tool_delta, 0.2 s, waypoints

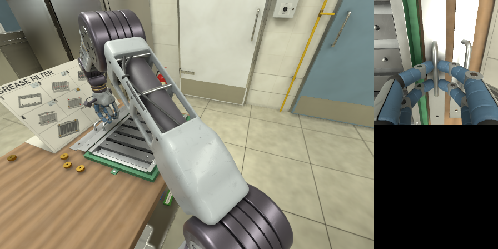R -368 480 657, 0 100 0, -94 0 35, 4, tips 19 -10 146, 18 10 146, -18 10 146, -18 -10 146. Base. Camera 535, 0 62 79, 100 0 0

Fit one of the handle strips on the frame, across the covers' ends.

R505483458500500500496t500518490i500473484m500473484r500528484 B500500500
